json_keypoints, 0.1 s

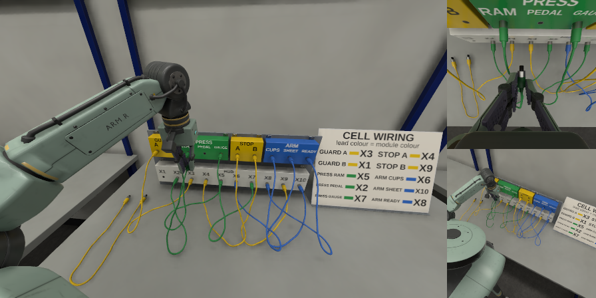R 619 169 222, 19 0 -98, 3 -100 0, 14. Base. Camera 247 11 481, 88 10 -46, 12 -99 0
{"arm": {"points": [596.7, 168.3, 340.2, 618.6, 185.5, 222.3, 619.4, 151.5, 222.4]}, "base": [0.0, 0.0, 0.000]}

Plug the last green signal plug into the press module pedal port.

{"arm": {"points": [636.6, 146.7, 337.9, 660.5, 157.4, 220.3, 661.0, 137.2, 220.3]}}
